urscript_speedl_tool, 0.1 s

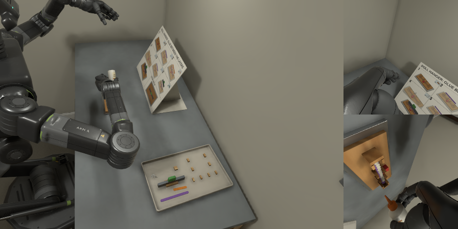R -234 707 912, 24 21 95, -90 42 14, 30, tips 16 22 125, 24 67 126, 6 68 126, -10 43 56, -22 42 51. L -257 488 1116, 74 61 -29, -31 -7 -95, 96, tips 15 12 123, 21 -106 124, 4 -106 125, -13 -107 122, -28 -104 102. Base. Camera 818, 7 71 70, 100 -9 0

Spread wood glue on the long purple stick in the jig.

speedl(in_tool([0.103, -0.169, -0.103, -0.27, 0.70, -0.51]), a=5) # right
rq_move(214) # right
set_thumb([0.000, 0.000, 0.000]) # right
set_index([0.000, 0.000, 0.000]) # right
set_middle([0.000, 0.000, 0.000]) # right
set_ring([0.000, 0.000, 0.000]) # right
set_little([0.000, 0.000, 0.000]) # right
speedl(in_tool([0.000, 0.000, 0.000, 0.00, 0.00, 0.00]), a=5) # left
rq_move(0) # left
set_thumb([0.000, 0.000, 0.000]) # left
set_index([0.000, 0.000, 0.000]) # left
set_middle([0.000, 0.000, 0.000]) # left
set_ring([0.000, 0.000, 0.000]) # left
set_little([0.000, 0.000, 0.000]) # left
set_base([0.000, 0.000, 0.00])
